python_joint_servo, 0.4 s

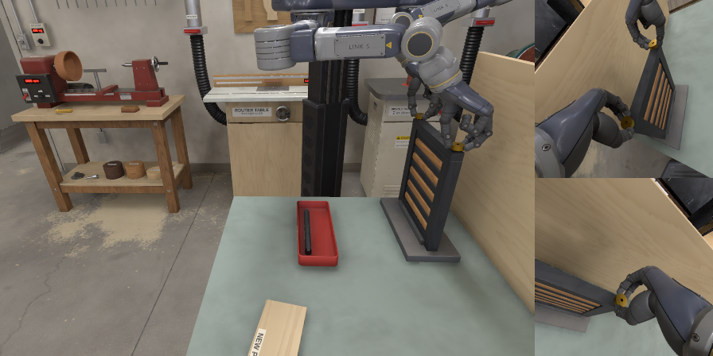R joints 45 89 -86 80 99 -58 -19, 573 -149 312, 0 0 -100, 62 78 0, 19, tips 15 30 124, 25 62 125, 6 64 125, -9 41 57, -21 40 52. L joints -3 110 -104 107 76 -93 126, 381 -39 312, 0 0 -100, -96 -28 0, 19, tips 16 -28 124, 24 -62 126, 6 -62 125, -10 -41 57, -21 -41 52. Torso joints 690. Base. Camera 973 -791 578, -80 37 -47, 44 90 -3
right.servo_j([0.780, 1.547, -1.505, 1.403, 1.723, -1.015, -0.325])
right.gripper.move(0.019)
right.move_thumb(0.015, 0.030, 0.124)
right.move_index(0.025, 0.062, 0.125)
right.move_middle(0.006, 0.064, 0.125)
right.move_ring(-0.009, 0.041, 0.057)
right.move_little(-0.021, 0.040, 0.052)
left.servo_j([-0.061, 1.926, -1.809, 1.869, 1.320, -1.620, 2.196])
left.gripper.move(0.019)
left.move_thumb(0.016, -0.028, 0.124)
left.move_index(0.024, -0.062, 0.126)
left.move_middle(0.006, -0.062, 0.125)
left.move_ring(-0.010, -0.041, 0.057)
left.move_little(-0.021, -0.041, 0.052)
torso.move(0.690)
base.move(0.000, 0.000, 0.000)

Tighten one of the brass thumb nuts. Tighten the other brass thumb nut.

right.servo_j([0.772, 1.689, -1.651, 1.591, 1.347, -0.924, 0.593])
right.gripper.move(0.004)
right.move_thumb(0.018, 0.053, 0.115)
right.move_index(0.022, 0.050, 0.121)
right.move_middle(0.006, 0.053, 0.121)
right.move_ring(-0.010, 0.043, 0.056)
right.move_little(-0.021, 0.041, 0.051)
left.servo_j([0.187, 1.854, -1.716, 2.031, 1.103, -1.351, 1.701])
left.gripper.move(0.004)
left.move_thumb(0.015, -0.046, 0.118)
left.move_index(0.022, -0.054, 0.123)
left.move_middle(0.006, -0.053, 0.122)
left.move_ring(-0.011, -0.042, 0.057)
left.move_little(-0.021, -0.042, 0.051)
